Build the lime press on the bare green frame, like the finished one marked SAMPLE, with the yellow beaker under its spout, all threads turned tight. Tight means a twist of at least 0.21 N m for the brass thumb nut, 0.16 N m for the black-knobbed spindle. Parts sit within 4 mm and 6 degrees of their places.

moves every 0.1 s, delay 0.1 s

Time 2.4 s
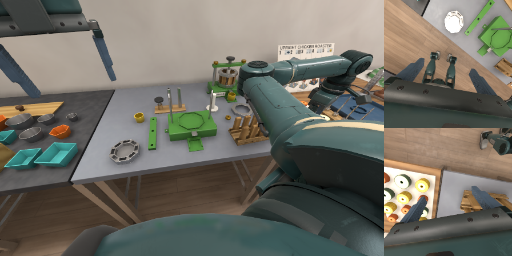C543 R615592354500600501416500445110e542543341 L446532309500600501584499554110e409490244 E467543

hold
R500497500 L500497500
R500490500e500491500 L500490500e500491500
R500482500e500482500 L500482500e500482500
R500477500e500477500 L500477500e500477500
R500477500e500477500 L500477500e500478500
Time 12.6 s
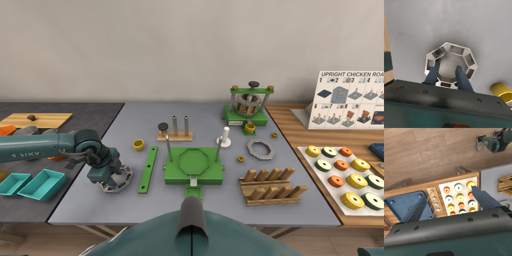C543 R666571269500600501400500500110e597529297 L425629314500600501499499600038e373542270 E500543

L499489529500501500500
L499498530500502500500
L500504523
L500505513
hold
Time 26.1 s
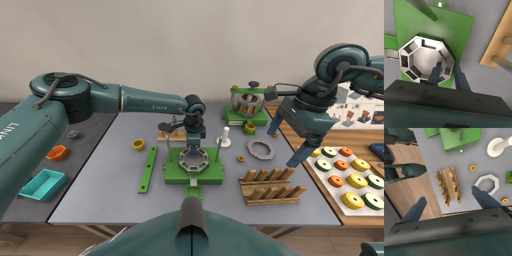C543 R559579309492599493502507600110e624532268 L500618339501600501501499600031e434540311 E500543

R504508500505495496500
R502503500502498498500
hold
hold
hold
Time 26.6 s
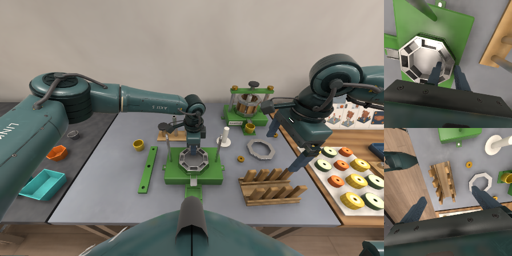C543 R561582309500600500494500600110e624531267 L500618339501600501501499600031e434540311 E500543

R493509499500500500460 L500489500
R485520499500500500460 L497478501
R479535499500499500460 L484467505
R476544500500500500460 L469462509
R482538500500500500460 L454465513e463478490
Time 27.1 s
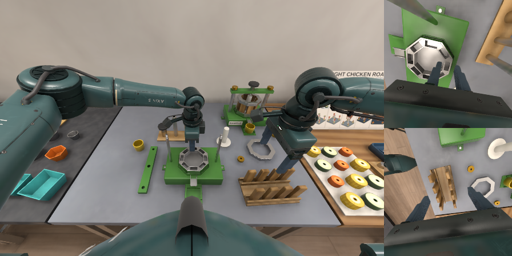C543 R556590309500600500494500600088e621533272 L498610340501600501501499600031e431535310 E500543

R492525499500500500460 L445474515
R498512499500500501460 L440481514
R500504500500500501467 L438486511
R500500501 L437490508
L436493505
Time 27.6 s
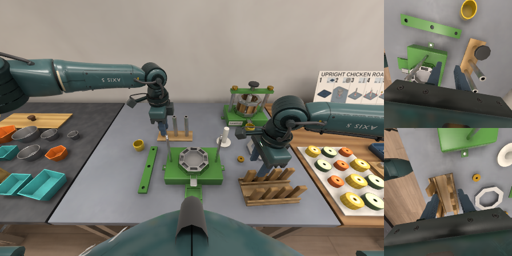C543 R551603309500600499494501600043e619537277 L469596347501600501501499600031e408528302 E500543

L436495499
L435497495500500501500e462498470
L436500491
L438502488
L441506486
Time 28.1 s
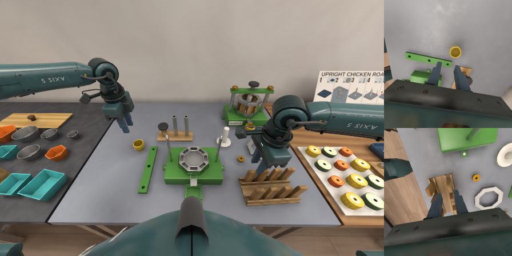C543 R551602309500600500494500600028e619537277 L434594346501600501501499600031e387528287 E500543

L448509486
L464511490
L479511494
L492507498
hold
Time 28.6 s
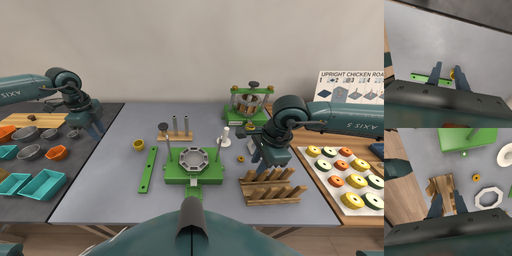C543 R551602309500600500494500600028e619537277 L410598341501600501501499600031e376533274 E500543

L500500500
hold
R500501500
R500507500e499498501
R500514501
R500520502
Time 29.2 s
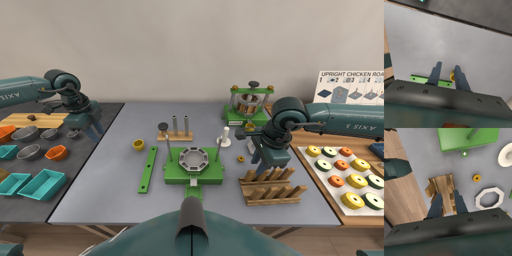C543 R551604309500600500494500600028e619537277 L410599340500600501501499600031e375533274 E500543

R500523502501500501500
R500521501
R500515500
R500508500
R500503500
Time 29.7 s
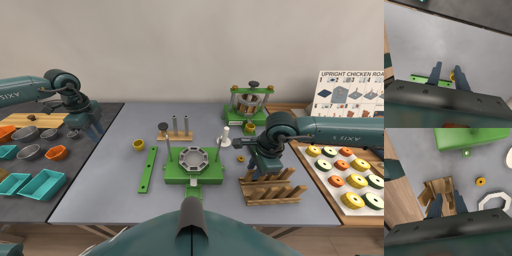C543 R551614309499600500494500600028e618541278 L410599340500600501501499600031e375533274 E500543

hold
hold
R500500500500500499472
hold
hold
hold
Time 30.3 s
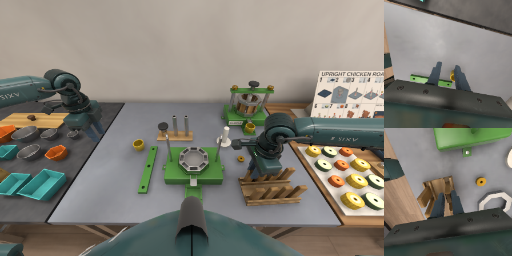C543 R551615309500600500494500600013e618541279 L410599340500600501501499600031e375533274 E500543

hold
hold
R500495500
R500486500500500501500
R496479499500503501500
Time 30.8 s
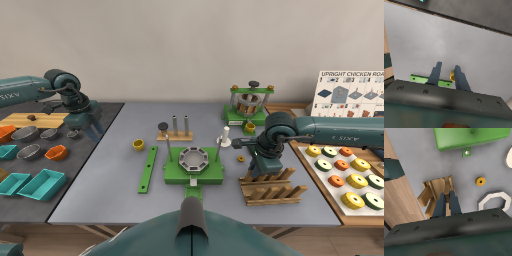C543 R551613309500600501494499600011e618541279 L410599340500600501501499600031e375533274 E500543

R488476498500508500500
R473476497499518500500
R456477496499529500500e471486532
R444479497500538500500e459485540
R439482501500542500500e449486541
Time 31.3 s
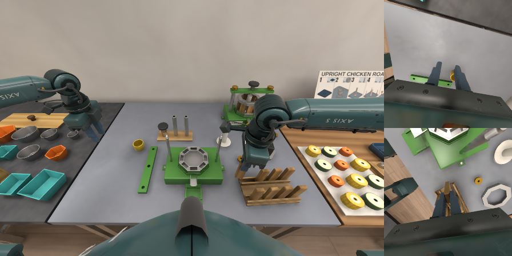C543 R537601308499600500527500596011e611536286 L410599340500600501501499600031e375533274 E500543

R439485507499544501500e446489536
R440487514499546501500e445490530
R441489521500546500500
R444492528501545500500
R450496530501542501500
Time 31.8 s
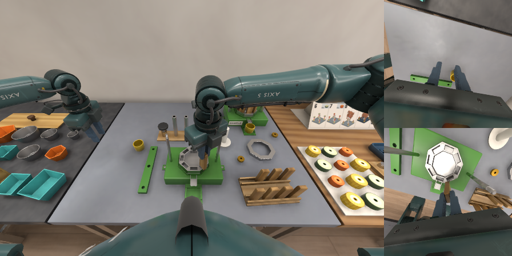C543 R505593315500600499589501546011e582529304 L410599340500600501501499600031e375533274 E500543

R460501529500535501500
R472507522500525500500
R485511514501514500500
R495510507501506500500
hold
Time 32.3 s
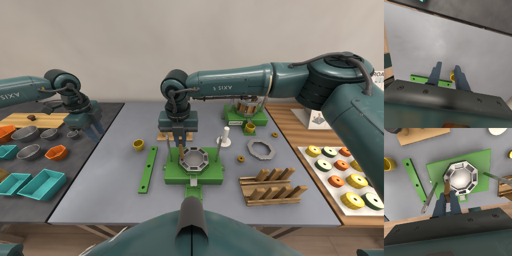C543 R488596326499600500600501499011e562531309 L410599340500600501501499600031e375533274 E500543

hold
R500500500
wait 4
R501501500
R501503500
R500505500
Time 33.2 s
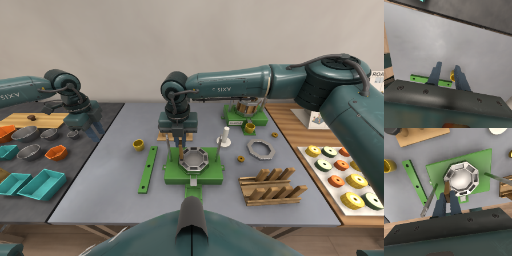C543 R488596327499600500600501499011e561532309 L410599340500600501501499600031e375533274 E500543

R500505500
R500505500
R500505500
R500505500
R500505500
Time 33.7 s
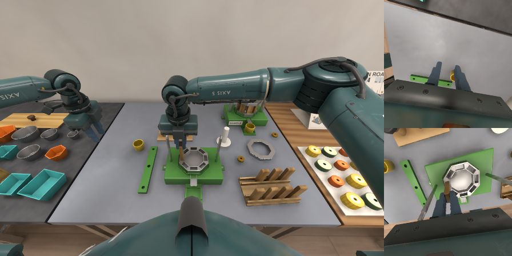C543 R488599327499600500600501499011e561533309 L410599340500600501501499600031e375533274 E500543

R500505500
R500506500
R500506500
R500505500
R500503500
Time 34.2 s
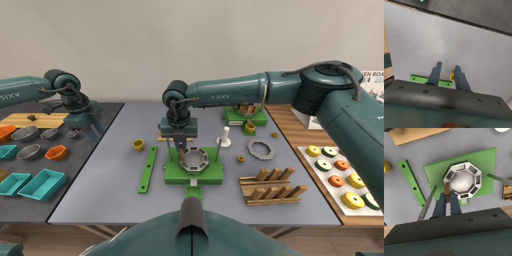C543 R488602327499600500600501499011e561534310 L410599340500600501501499600031e375533274 E500543

hold
hold
R500501500500500500513
hold
hold
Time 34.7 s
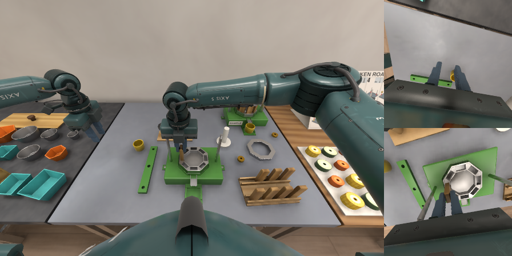C543 R488603327499600500600501499018e561535310 L410599340500600501501499600031e375533274 E500543

hold
hold
hold
R500491500
R502482499500499500504
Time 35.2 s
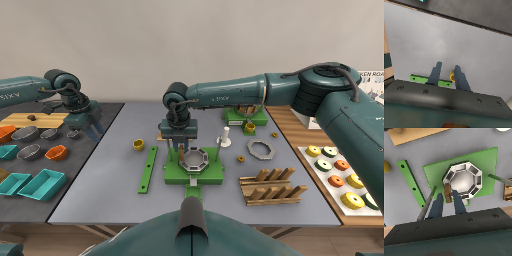C543 R489603326499600500600501499024e561535310 L410599340500600501501499600031e375533274 E500543

R511479494500493500500
R522483488500484500500
R537492481500473500500
R549500475500464500500
R555506472499460500500
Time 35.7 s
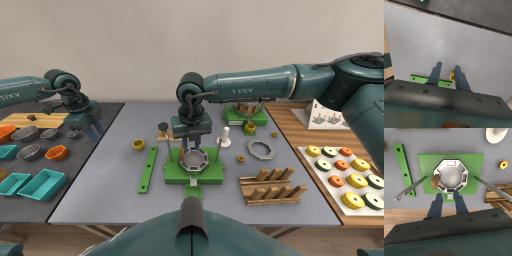C543 R501595320499600500596501529028e572531308 L410599340500600501501499600031e375533274 E500543

R555510472499460500500e553503479
R556513471500459499500
R555514471500459499500
R555515471499459499500
R553516473499461500500
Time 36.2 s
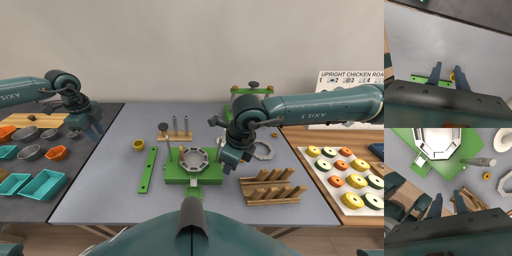C543 R530601305499600500550500587028e601533295 L410599340500600501501499600031e375533274 E500543

R548515475500465500500
R539512479500471500500
R527508486500479499500
R516506492500487499500
R507503497499494499500
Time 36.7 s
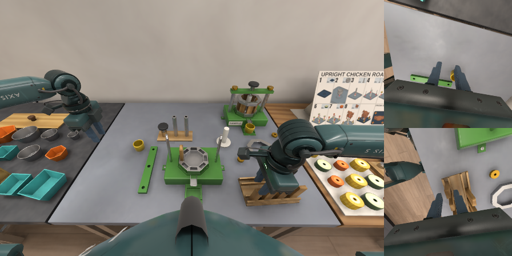C543 R551608294499600501499499600028e621539273 L410599340500600501501499600031e375533274 E500543

R502501499
R500500500500500500500
R500500500
hold
hold
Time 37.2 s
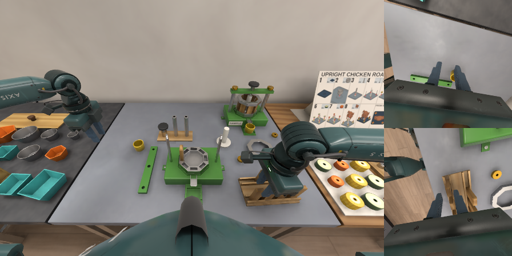C543 R552608293499600500496500600028e623539271 L410599340500600501501499600031e375533274 E500543

R500508501
R500516501
R501519500e498505503
R500516500e499503503
R500509500
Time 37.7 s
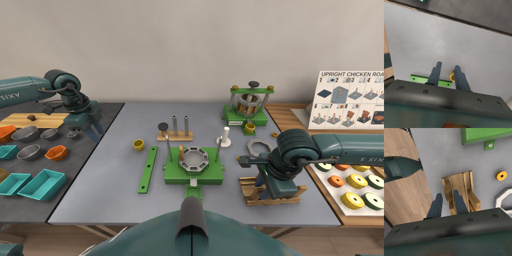C543 R552614294500600500496500600028e622541272 L410599340500600501501499600031e375533274 E500543

hold
hold
hold
R500500500500500500472
hold
hold
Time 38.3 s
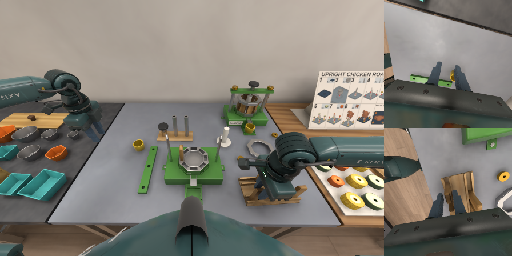C543 R552616294499600500496500600018e622542272 L410599340500600501501499600031e375533274 E500543

hold
hold
hold
R500495500
R500486500
R496478502500499500500
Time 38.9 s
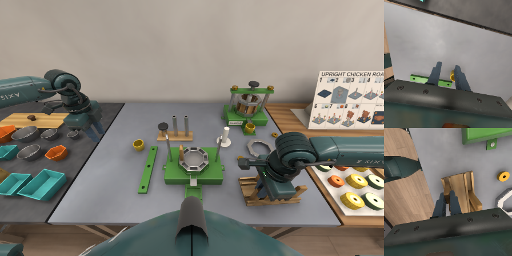C543 R552615294499600500496500600011e622541272 L410599340500600501501499600031e375533274 E500543

R489473507500496500500
R477471515500492500500
R465469524500488500500
R457470530500485500500e461480542
R453472531500484500500e457480540
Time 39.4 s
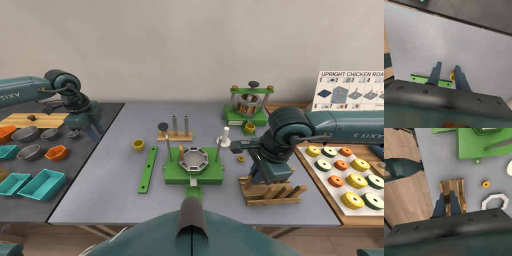C543 R543601300499600500485500599011e615535281 L410599340500600501501499600031e375533274 E500543

R452474532500484500500e456483535
R452475533500483501500e452488531
R451478533500483501500e451491527
R451480534501483500500e450491523
R450483534501483500500
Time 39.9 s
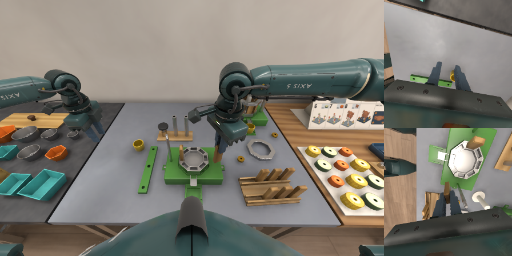C543 R517587317499600499455501589011e590527300 L410599340500600501501499600031e375533274 E500543

R451487534501483501500
R457495529501485501500
R469506522501489500500
R482520514501493500500
R494535507
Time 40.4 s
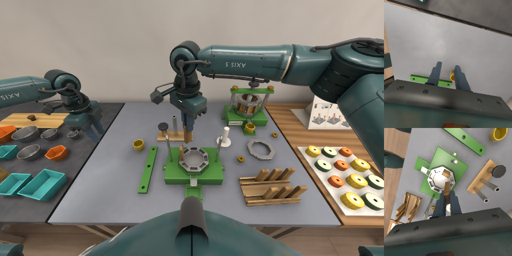C543 R494582333500600499432500573011e565527308 L410599340500600501501499600031e375533274 E500543

R500538502
R501530500
R501517499
R500507499
hold
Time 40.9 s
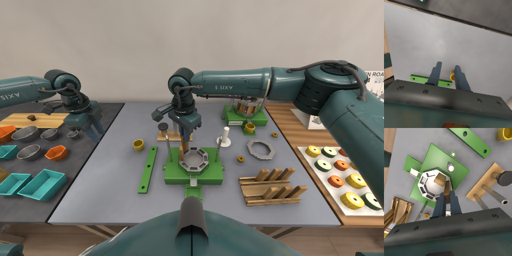C543 R492597334499600500430500572011e563535309 L410599340500600501501499600031e375533274 E500543

hold
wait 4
R501501501
R501502501
R501504501
R501505501
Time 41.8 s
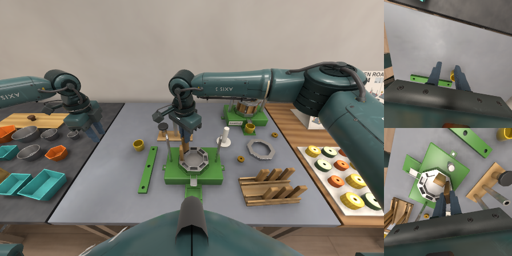C543 R492598335499600500430500572011e563535309 L410599340500600501501499600031e375533274 E500543

R500505500
R500505500
R500505500
R500505500
R500505500
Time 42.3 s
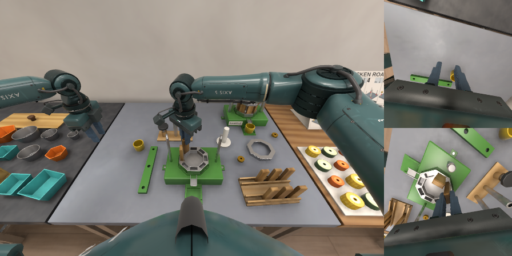C543 R492601335499600500430500572011e563536310 L410599340500600501501499600031e375533274 E500543

R500505500
R500505500
R500505500
R500504500
hold
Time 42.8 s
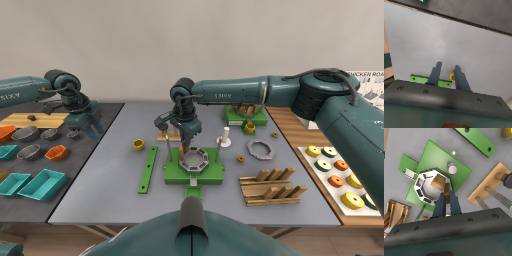C543 R492604335499600500430500572011e563538310 L410599340500600501501499600031e375533274 E500543

hold
R500500500500500500513
hold
hold
hold
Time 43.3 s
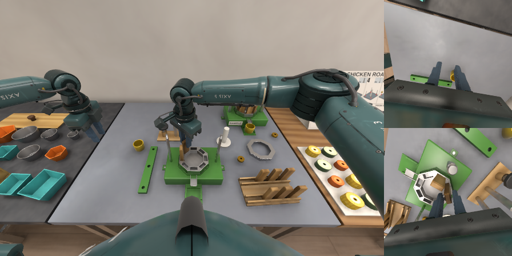C543 R492604335499600500430500572024e563538310 L410599340500600501501499600031e375533274 E500543

hold
hold
R500491500
R501482499
R504480495500502500500
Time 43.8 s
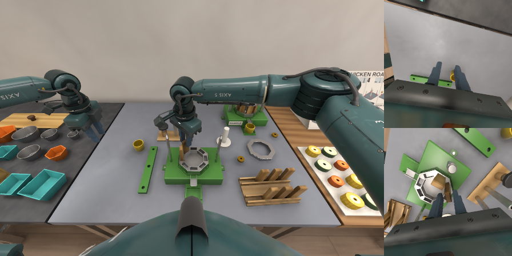C543 R492602335499600500430500572024e563537310 L410599340500600501501499600031e375533274 E500543

R509484487500504500504
R520491473500508500500
R530497460500512500500e538488491
R538503455500514500500e543491488
R543506455499515500500
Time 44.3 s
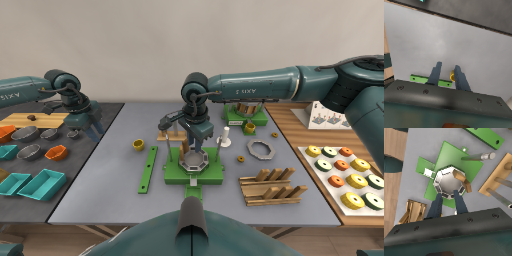C543 R502596322499600501441499581028e574531307 L410599340500600501501499600031e375533274 E500543

R548509461499516500500
R552510469499517499500
R557511479499517499500
R560512489499516500500
R561513499499516500500
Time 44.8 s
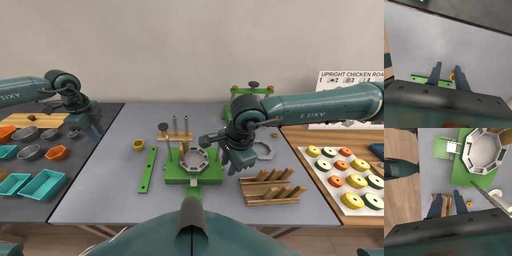C543 R530601305500600500468500595028e600532295 L410599340500600501501499600031e375533274 E500543

R559512506500515499500e543507456
R556512511500514499500e535505458
R549510512500512499500
R536507510500508499500
R522505507500505499500
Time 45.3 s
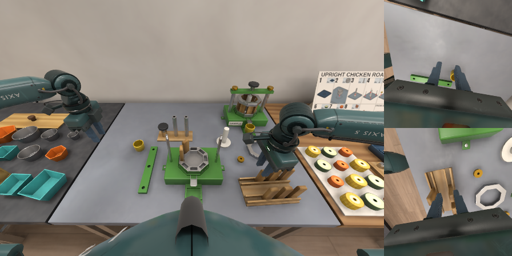C543 R559607309499600500493500600028e622537273 L410599340500600501501499600031e375533274 E500543

R509502504
R502500501
R500500500500500500500
R500500500
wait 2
R500508500
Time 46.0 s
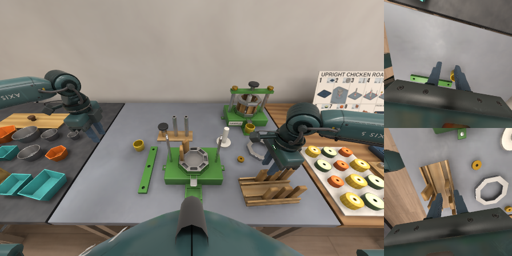C543 R563608310500600500496500600028e624538269 L410599340500600501501499600031e375533274 E500543

R500517500
R500520500
R500517500
R499509500
hold
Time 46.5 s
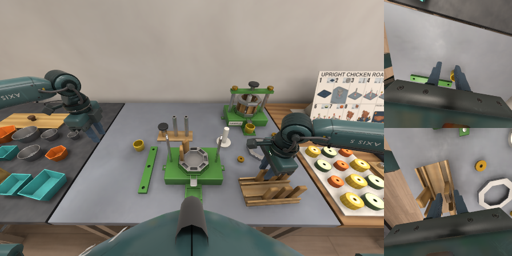C543 R563616310500600500496500600028e623541270 L410599340500600501501499600031e375533274 E500543

R500500500
hold
R500500500500500500472
hold
hold
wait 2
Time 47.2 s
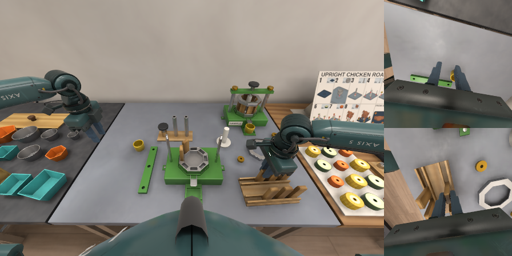C543 R563616310500600500496500600011e623541270 L410599340500600501501499600031e375533274 E500543

hold
R500498500
R500490500
R499481500
R490476497500503500500
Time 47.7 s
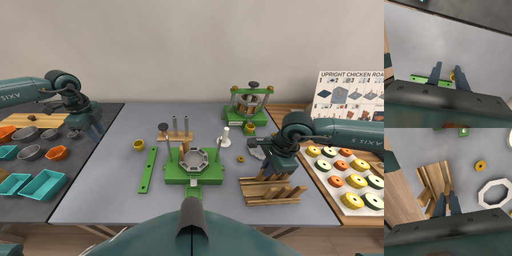C543 R563613310500600500496500600011e623540270 L410599340500600501501499600031e375533274 E500543

R478476494500507500500e491488513
R461476492500513500500e483485526
R446478489499518500500e471484539
R438482491499520500500
R436485495500521500500
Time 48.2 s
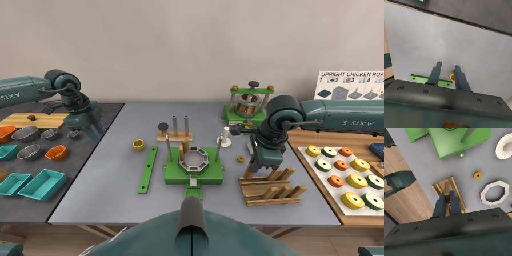C543 R544600306500600500517500599011e616534280 L410599340500600501501499600031e375533274 E500543

R436487501500522501500
R436489508500523501500
R437491515500523501500e440491531
R439494520500522501500e441493524
R444498523501520501500
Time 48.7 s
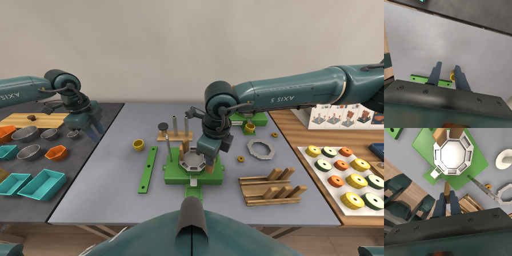C543 R510594310500600499555501584011e587528302 L410599340500600501501499600031e375533274 E500543

R453503523501517500500
R470508517500511500500
R486512510500506501500
R496509504
hold
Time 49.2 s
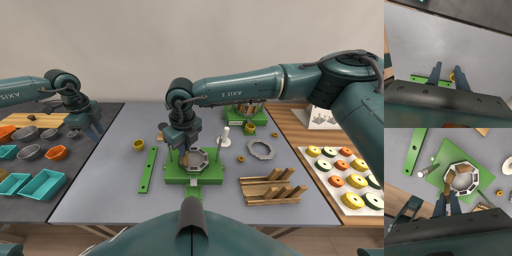C543 R492597318500600499572501570011e566530308 L410599340500600501501499600031e375533274 E500543

hold
hold
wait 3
R500501501
R500503501
R501504500
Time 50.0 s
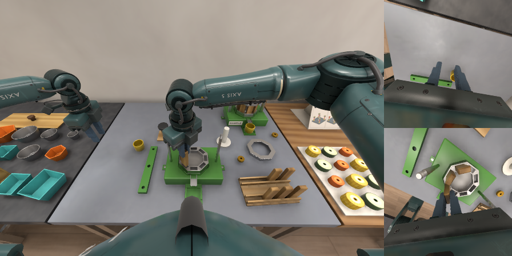C543 R492598319499600499572501570011e566530309 L410599340500600501501499600031e375533274 E500543

R501505500
R500505500
R500505500
R500505500
R500505500
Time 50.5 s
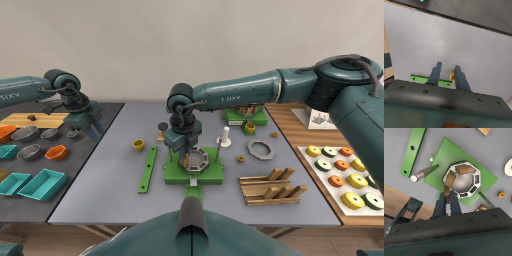C543 R492601319499600499572501570011e566532309 L410599340500600501501499600031e375533274 E500543

R500505500
R500505500
R500505500
R500505500
R500504500
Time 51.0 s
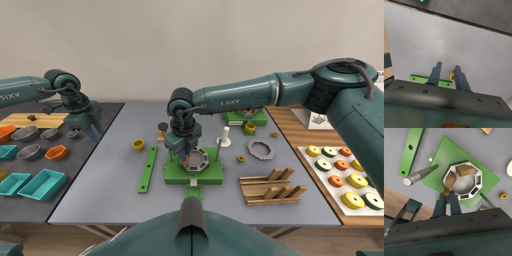C543 R492603319499600499572501570011e565533309 L410599340500600501501499600031e375533274 E500543

hold
hold
R500501500500500499513
hold
hold
hold
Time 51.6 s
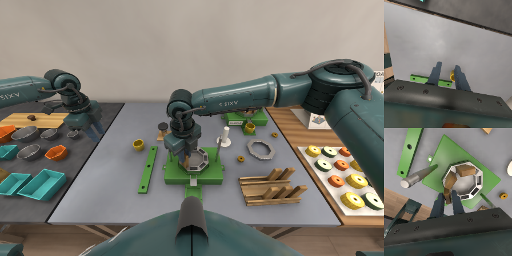C543 R492604318500600499572500570023e565534309 L410599340500600501501499600031e375533274 E500543

hold
hold
R500490500
R502481500500499500504
R509480497500497500500
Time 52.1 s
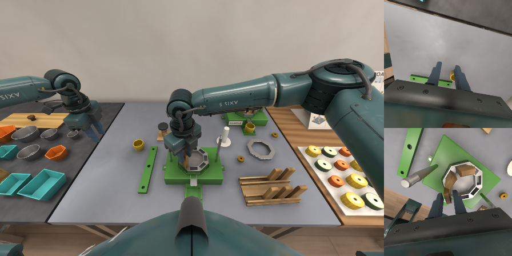C543 R492603318500600499572500570024e565533309 L410599340500600501501499600031e375533274 E500543

R519485493500494500500
R537493488500488500500
R553500483500482500500
R561506480500480500500e558500479
R561509479500480500500e558502473
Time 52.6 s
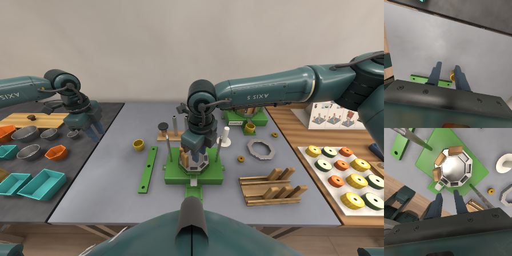C543 R507597314500600500558500581028e581529305 L410599340500600501501499600031e375533274 E500543

R560511479500479500500e558506467
R561512479500479500500e556509460
R561513480499479499500
R561513480499480499500
R557513481500481500500
